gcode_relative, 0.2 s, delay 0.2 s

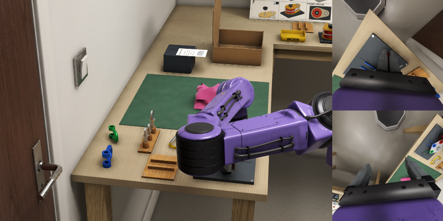R 345 -99 352, 0 0 -100, 0 100 0, 94. L 329 295 49, 0 0 -100, 11 99 0, 8. Camera -700 1032 839, 79 -42 -45, -47 -88 0

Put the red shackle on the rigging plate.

T2 G91 G1 X13.4 Y-1.6 Z-1.1 A0.0 B0.0 C0.0 S0.0
